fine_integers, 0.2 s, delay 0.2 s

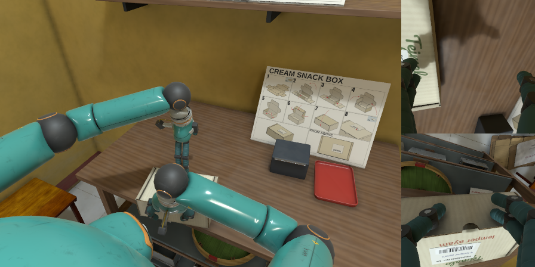R 374 -2 56, 28 22 -93, -15 97 19, 59, tips 0 -39 146, 12 38 147, -12 38 147. L 572 -4 136, 26 1 -97, 97 -1 26, 126, tips 0 75 145, 12 -74 147, -12 -74 147. Base. Camera -38 -223 676, 77 22 -59, 25 -97 -4
37449,-153,5624,-1675,28248,2990,5917,0,-3861,14592,1152,3773,14667,-1152,3758,14695,57176,-426,13598,20919,20799,2834,12610,0,7516,14541,1151,-7384,14689,-1151,-7359,14693,0,0,0

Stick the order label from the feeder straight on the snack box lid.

41005,-191,5612,-1673,28234,3010,6028,0,-3961,14492,1151,3767,14672,-1152,3782,14710,57173,-444,13561,20915,20802,2837,12610,0,7505,14547,1151,-7393,14720,-1152,-7365,14724,10,1,0
